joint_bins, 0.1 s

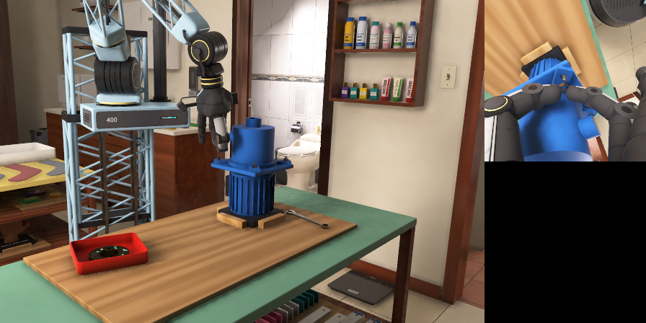R joints 32 36 52 119 -25 42 -131, 590 137 1017, -8 18 -98, -96 25 12, 6, tips 0 -18 158, 30 106 170, 0 11 161, -30 106 170. Torso joints 565. Base. Camera 1687 -441 1240, -84 50 -21, 51 86 2

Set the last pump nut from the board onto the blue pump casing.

129 128 128 130 127 124 129 0 128 128 128 128 128 128 128 128 128 128 128 128 128 128 128 128
